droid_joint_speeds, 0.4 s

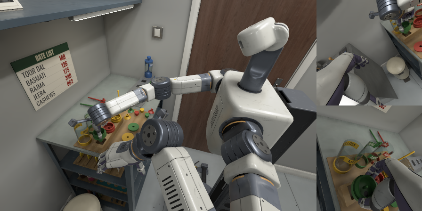R joints 81 -16 -85 42 43 -99 105, 655 76 974, 0 0 -100, 64 -76 0, 52, tips 15 11 124, 24 77 125, 6 79 126, -10 40 58, -21 40 53. L joints 116 88 -92 140 -100 82 -127, 400 310 1142, 0 0 -100, -100 0 0, 96, tips 15 12 123, 21 -106 124, 4 -106 125, -13 -107 122, -28 -104 102. Torso joints 736. Base. Camera 265 548 1589, 15 -78 -61, -97 -25 7

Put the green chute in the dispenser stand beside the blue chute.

[0.06, 0.18, -0.03, 0.26, 0.08, -0.07, 0.05, 0.61, 0.003, 0.000, 0.000, 0.000, 0.000, 0.000, 0.000, 0.000, 0.000, 0.000, 0.000, 0.000, 0.000, 0.000, 0.000, 0.00, 0.00, 0.00, 0.01, -0.01, 0.00, 0.01, 0.00, 0.000, 0.000, 0.000, 0.000, 0.000, 0.000, 0.000, 0.000, 0.000, 0.000, 0.000, 0.000, 0.000, 0.000, 0.000, 0.003, 0.000, 0.000, 0.000]
